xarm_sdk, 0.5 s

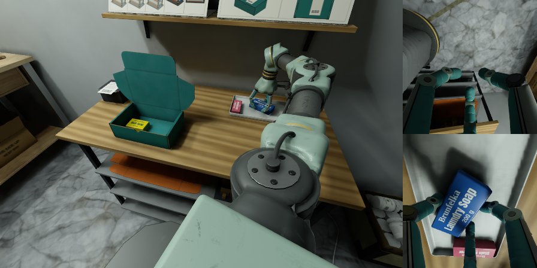R 170 -825 29, 0 0 -100, 20 98 0, 57, tips 0 -56 147, 22 14 148, -23 14 148. L 437 233 150, 17 0 -98, 63 76 11, 34, tips 0 25 146, 21 -13 147, -21 -12 146. Base. Head -60 43. Camera 65 -74 501, 37 -63 -68, -86 -50 0
right.set_servo_cartesian([169.9, -824.6, 29.0, 180.0, 0.2, 168.3])
right.set_gripper_position(340)
right.move_thumb(0.0, -55.9, 147.0)
right.move_index(22.1, 13.9, 147.7)
right.move_middle(-23.2, 14.1, 147.8)
left.set_servo_cartesian([436.7, 233.3, 150.4, 173.4, 7.6, 139.5])
left.set_gripper_position(203)
left.move_thumb(0.0, 25.4, 146.4)
left.move_index(21.4, -12.7, 146.6)
left.move_middle(-21.5, -12.3, 146.4)
base.move(0.0, 0.0, 0.0)
head.move(-59.7, 43.0)

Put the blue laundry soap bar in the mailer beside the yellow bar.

right.set_servo_cartesian([169.9, -825.3, 48.7, 184.9, 2.5, 168.4])
right.set_gripper_position(67)
right.move_thumb(0.0, -35.8, 144.6)
right.move_index(1.0, -0.1, 135.8)
right.move_middle(-1.8, 0.6, 136.6)
left.set_servo_cartesian([436.9, 232.9, 150.4, 173.5, 7.6, 139.5])
left.set_gripper_position(199)
left.move_thumb(0.0, 24.9, 145.8)
left.move_index(21.3, -12.5, 146.6)
left.move_middle(-21.8, -12.6, 145.9)
base.move(0.0, 0.1, 0.0)
